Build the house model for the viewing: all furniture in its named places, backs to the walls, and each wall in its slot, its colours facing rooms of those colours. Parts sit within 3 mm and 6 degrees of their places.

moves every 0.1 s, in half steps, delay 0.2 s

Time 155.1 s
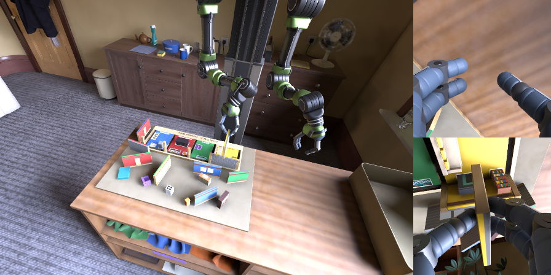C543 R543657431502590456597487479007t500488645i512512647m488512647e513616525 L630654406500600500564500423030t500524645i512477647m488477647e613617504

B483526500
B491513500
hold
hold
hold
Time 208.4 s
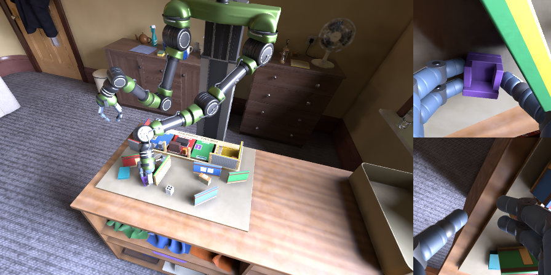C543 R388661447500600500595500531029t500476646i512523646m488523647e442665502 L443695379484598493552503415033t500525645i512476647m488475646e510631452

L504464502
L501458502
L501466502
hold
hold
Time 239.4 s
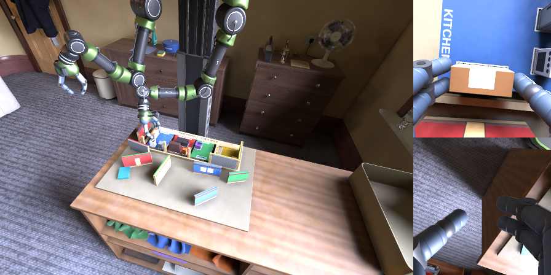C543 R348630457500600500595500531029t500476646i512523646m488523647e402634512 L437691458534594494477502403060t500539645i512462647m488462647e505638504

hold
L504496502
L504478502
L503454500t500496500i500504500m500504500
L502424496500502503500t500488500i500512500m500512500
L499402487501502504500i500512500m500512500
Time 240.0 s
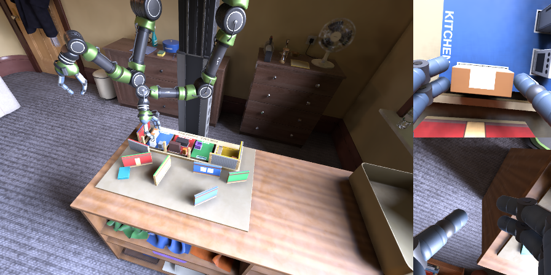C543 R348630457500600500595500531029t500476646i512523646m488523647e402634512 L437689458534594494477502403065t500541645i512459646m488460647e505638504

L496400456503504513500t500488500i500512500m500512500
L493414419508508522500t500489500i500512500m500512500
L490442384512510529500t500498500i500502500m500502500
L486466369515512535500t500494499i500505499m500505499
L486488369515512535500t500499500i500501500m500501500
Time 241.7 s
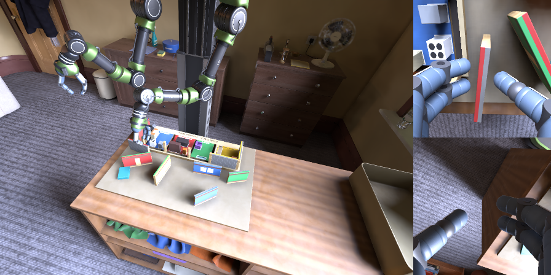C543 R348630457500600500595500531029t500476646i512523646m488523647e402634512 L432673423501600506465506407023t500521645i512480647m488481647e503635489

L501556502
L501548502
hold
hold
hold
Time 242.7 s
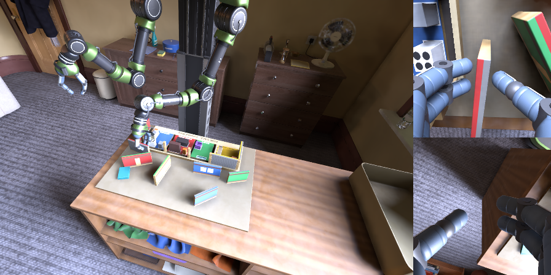C543 R348630457500600500595500531029t500476646i512523646m488523647e402634512 L431683423503600506465506407018t500517646i512483647m488483647e504635490

Lt500494500i500505500m500506500
Lt500498499i500502499m500502499
Lt500494497i500504498m500505498
Lt500490495i500507497m500508496
Lt500488494i500509496m500509496
L504494502t500489495
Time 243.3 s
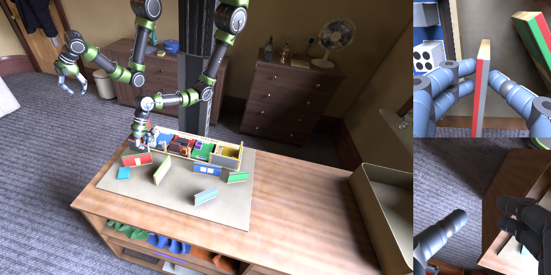C543 R348630457500600500595500531029t500476646i512523646m488523647e402634512 L431683423503600506465506407009t500513646i512487647m488487647e504635490

L504484502m500510496
L503470500
L501460502
L500462500
L501474502
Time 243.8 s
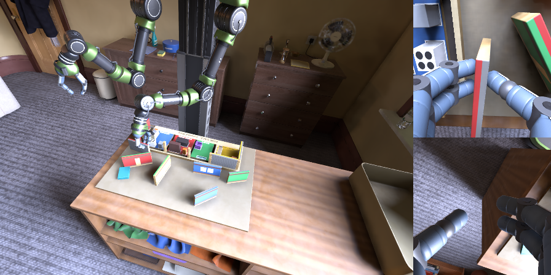C543 R348630457500600500595500531029t500476646i512523646m488523647e402634512 L432682423503600506465506407007t500512645i512487646m488488647e504635490

hold
hold
hold
hold
L507474502
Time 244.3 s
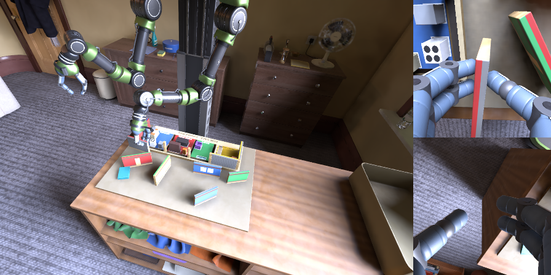C543 R348630457500600500595500531029t500476646i512523646m488523647e402634512 L431677423503600506465506407007t500512645i512487646m488488647e503635489

L517448501
L548422500500496503500
L582414500503494503500
L622422500503492503500
L646434500503492503500
L662448500504492502500
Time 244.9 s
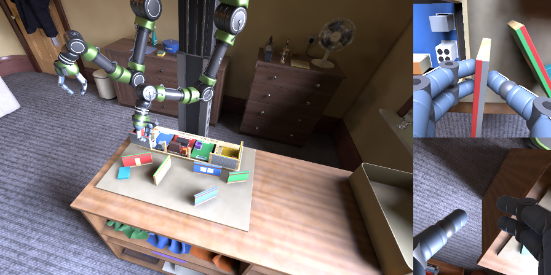C543 R348630457500600500595500531029t500476646i512523646m488523647e402634512 L437667423502600506466506406007t500512645i512487646m488488647e505635490

L664458500504490502500
L659472500504490502500
L646486500
L613508499501494502500
L578524501500496500500
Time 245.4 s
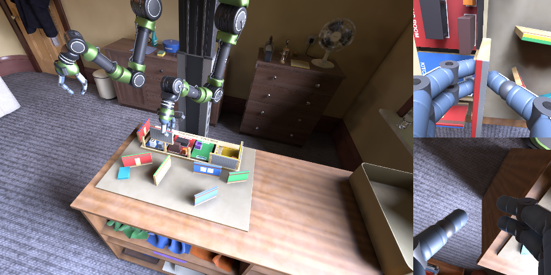C543 R348630457500600500595500531029t500476646i512523646m488523647e402634512 L467657422499600508472507404007t500512645i512487646m488488647e519640496

L543526500
hold
hold
hold
hold
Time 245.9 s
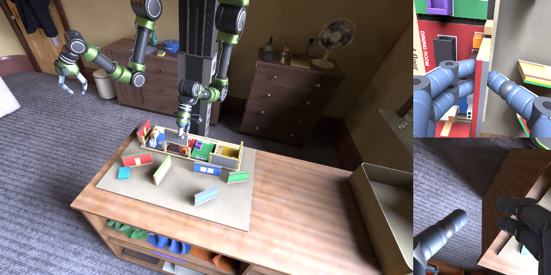C543 R348629457500600500595500531029t500476646i512523646m488523647e402634512 L483660422498600508475508404007t500512645i512487646m488488647e526641502

L501504502
L501510502502498499500
L501514502
L501514502
L501518502500500500500
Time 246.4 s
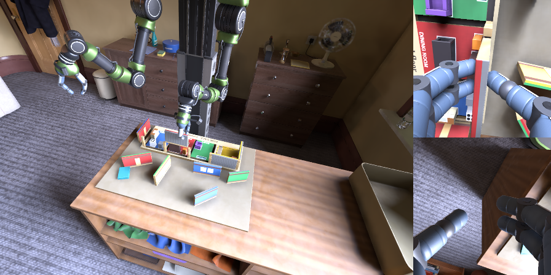C543 R348630457500600500595500531029t500476646i512523646m488523647e402634512 L483661422499600509475508403007t500512645i512487646m488488647e526641502

L501520502
L501516502
hold
hold
hold
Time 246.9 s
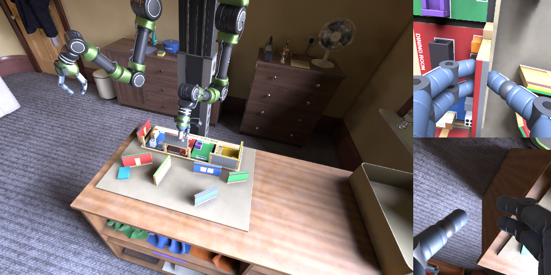C543 R348630457500600500595500531029t500476646i512523646m488523647e402634512 L483664422499600509475509403007t500512645i512487646m488488647e526641503

hold
L501518502
L501538502498502501500
L501560502
L501570502
L503564503
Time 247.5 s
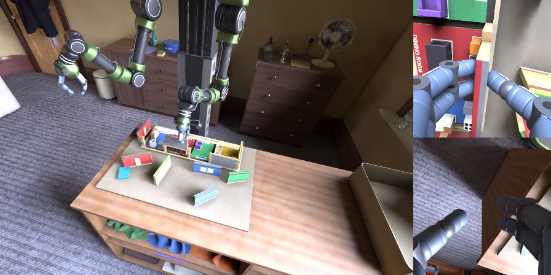C543 R348630457500600500595500531029t500476646i512523646m488523647e402634512 L483668422499600509475508404007t500512645i512487646m488488647e527641504

L503550503
L503532500
L501520502
L501518502
L501518502
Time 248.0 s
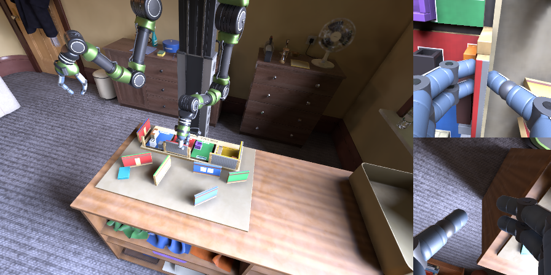C543 R348630457500600500595500531029t500476646i512523646m488523647e402634512 L483679422499600509475508404007t500512645i512487646m488488647e529641508

hold
L501506502
hold
hold
Lt500495498i500504499m500506498
Lt500501500i500501500m500501500
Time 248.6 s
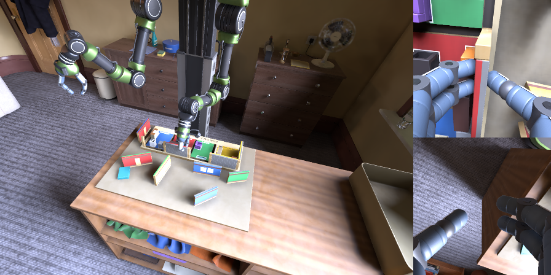C543 R348630457500600500595500531029t500476646i512523646m488523647e402634512 L483682422499600508475508404007t500512645i512487646m488488647e529642508

Lt500501500i500498500m500498500
Lt500502500i500497500m500497500
Lt500503500i500496500m500496500
Lt500505500i500495500m500496500
Li500498500
Lt500503500i500499500
hold
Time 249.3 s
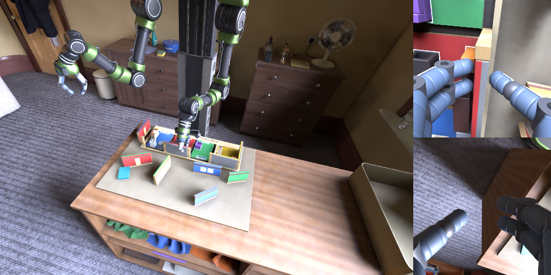C543 R348630457500600500595500531029t500476646i512523646m488523647e402634512 L483682422499600508475508404017t500517645i512482647m488483647e529642508

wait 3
R501494502 L501494502
R501480502e499482498 L501482502e499482498
R501462502e499464498 L501462502e499464498
R501446502e499448498 L501446502e499448498
R503440503e499442498 L501440502e499444498
R503442503e500444500 L501444502e499444498
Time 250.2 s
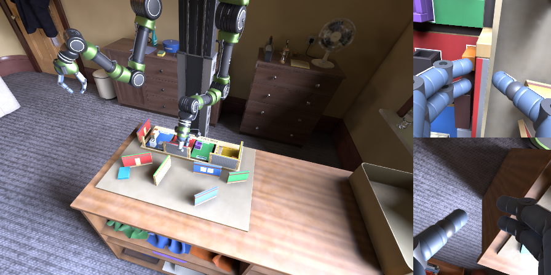C543 R348627457500600500595500531029t500476646i512523646m488523647e402632512 L483679422499600508475508404020t500519646i512482647m488482647e529640508

R503456503e501454502 L501456502e499452498
hold
hold
hold
hold
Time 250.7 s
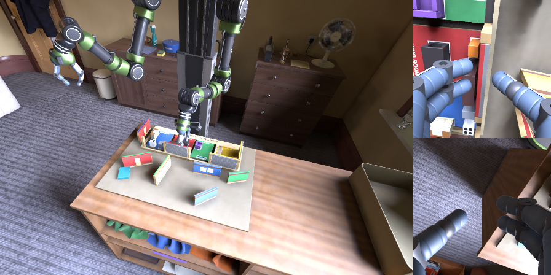C543 R348617457500600500595500531029t500476646i512523646m488523647e402622512 L483669422499600508475508404020t500519646i512482647m488482647e529629508

L495498497499482498500t500502500i500498500m500498499
L486498491499464498500
L474500483500438497500m500498500
L462500475499418496500
L453500467500402494500
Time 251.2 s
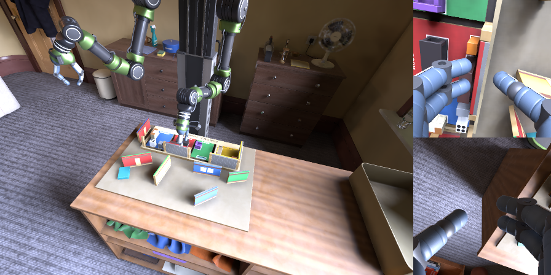C543 R348617457500600500595500531029t500476646i512523646m488523647e402622512 L481669421499600508485508401023t500520646i512481647m488481646e529629508

L447500464499394496500
L443500462497390497500
L444498464496390501500
L452498470492390509500
L463498476487392519500
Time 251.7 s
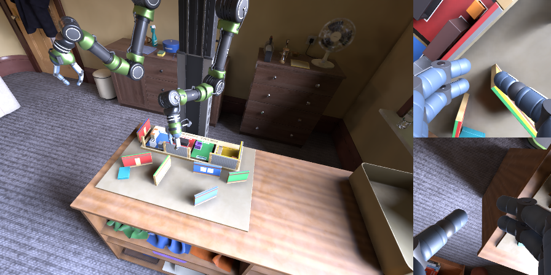C543 R348617457500600500595500531029t500476646i512523646m488523647e402622512 L472670414496600507551508414024t500521646i512480647m488480647e519627495

L476500484484396530500
L482500489480400538500
L488500492481402545500
L489500494485404550500
L488500492491404553500
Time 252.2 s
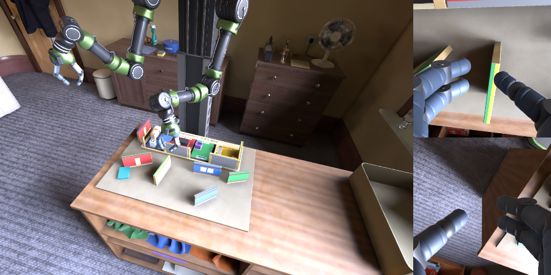C543 R348617457500600500595500531029t500476646i512523646m488523647e402622512 L464670410480597489594516469024t500521646i512480647m488480647e512624488

L489502491499404554500
L486500491508404554500
L484500488515404553500
R501498502 L474500483525404550500
L463500476532404546500
